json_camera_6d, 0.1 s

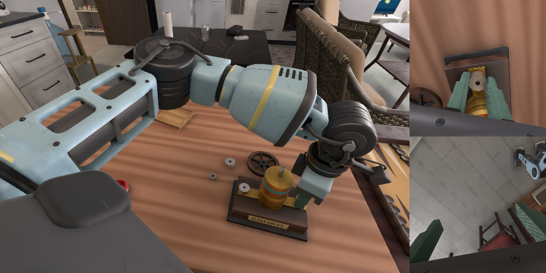R 335 513 -217, 0 74 67, -77 -43 48, 110. L 225 143 451, 1 74 67, -61 54 -59, 24. Base. Head 40 42. Camera 1288, 0 -74 -67
{"right": {"position": [0.335, 0.513, -0.217], "rotation": [-0.638, 0.515, -0.572, -0.770, -0.425, 0.475], "gripper": 0.110}, "left": {"position": [0.225, 0.143, 0.451], "rotation": [0.795, 0.403, -0.454, -0.607, 0.535, -0.588], "gripper": 0.024}, "base": [0.000, 0.000, 0.000], "head": [0.692, 0.734]}

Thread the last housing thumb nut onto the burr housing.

{"right": {"position": [0.335, 0.513, -0.217], "rotation": [-0.638, 0.515, -0.572, -0.770, -0.425, 0.475], "gripper": 0.110}, "left": {"position": [0.225, 0.142, 0.452], "rotation": [0.441, 0.602, -0.665, -0.897, 0.302, -0.322], "gripper": 0.000}, "base": [0.000, 0.000, 0.000], "head": [0.690, 0.734]}
